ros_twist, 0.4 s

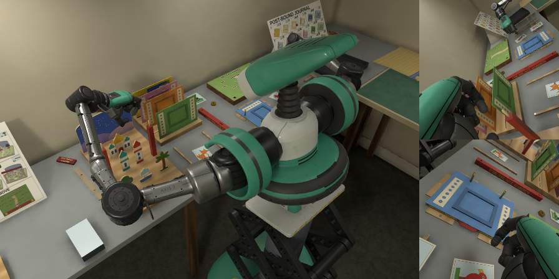R 443 -460 64, -15 1 -99, 6 100 0, 39, tips 15 10 116, 16 84 116, 6 44 74, -10 40 66, -21 39 60. L 477 290 261, 7 -26 -96, -23 94 -26, 17, tips 17 -24 107, 17 -69 108, 6 -43 74, -10 -41 66, -21 -39 60. Base. Camera -374 664 992, 56 -47 -68, -65 -76 0

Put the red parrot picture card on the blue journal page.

right_twist: {linear: {x: 0.007, y: -0.009, z: -0.024}, angular: {x: 0.04, y: -0.28, z: 0.62}}
right_gripper: {position: 0.039}
right_thumb: {thumb_x: 0.000, thumb_y: 0.000, thumb_z: 0.000}
right_index: {index_x: 0.000, index_y: 0.000, index_z: 0.000}
right_middle: {middle_x: 0.000, middle_y: 0.000, middle_z: 0.000}
right_ring: {ring_x: 0.000, ring_y: 0.000, ring_z: 0.000}
right_little: {little_x: 0.000, little_y: 0.000, little_z: 0.000}
left_twist: {linear: {x: 0.000, y: 0.000, z: 0.000}, angular: {x: 0.00, y: 0.00, z: 0.00}}
left_gripper: {position: 0.017}
left_thumb: {thumb_x: 0.000, thumb_y: 0.000, thumb_z: 0.000}
left_index: {index_x: 0.000, index_y: 0.000, index_z: 0.000}
left_middle: {middle_x: 0.000, middle_y: 0.000, middle_z: 0.000}
left_ring: {ring_x: 0.000, ring_y: 0.000, ring_z: 0.000}
left_little: {little_x: 0.000, little_y: 0.000, little_z: 0.000}
cmd_vel: {linear: {x: 0.000, y: 0.000}, angular: {z: 0.000}}
